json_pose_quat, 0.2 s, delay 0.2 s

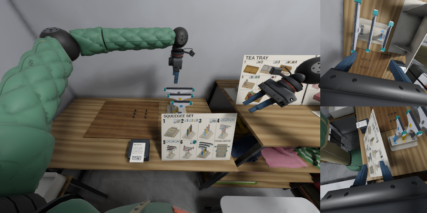R 532 -350 374, -5 62 -79, 100 9 0, 36. L 762 -22 378, 0 0 -100, -100 -9 0, 95. Base. Camera 145 4 696, 73 8 -68, 11 -99 0
{"right": {"position": [0.532, -0.350, 0.374], "rotation": [0.241, -0.639, -0.696, -0.221], "gripper": 0.036}, "left": {"position": [0.762, -0.022, 0.378], "rotation": [0.002, 0.738, -0.675, -0.001], "gripper": 0.095}, "base": [0.000, 0.000, 0.000]}

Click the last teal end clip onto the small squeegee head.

{"done": true}
